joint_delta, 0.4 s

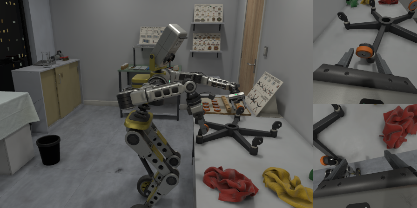R joints 81 111 -65 121 -83 81 11, 317 -470 183, 38 0 -93, 0 -100 0, 110. L joints 78 36 -87 54 -34 63 -101, 602 129 89, 13 -86 -49, -97 0 -26, 64. Torso joints 311. Base. Camera 238 -1546 634, -13 94 -31, 99 14 0

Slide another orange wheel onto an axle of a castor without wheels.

L540536507528494530537500 B500500500
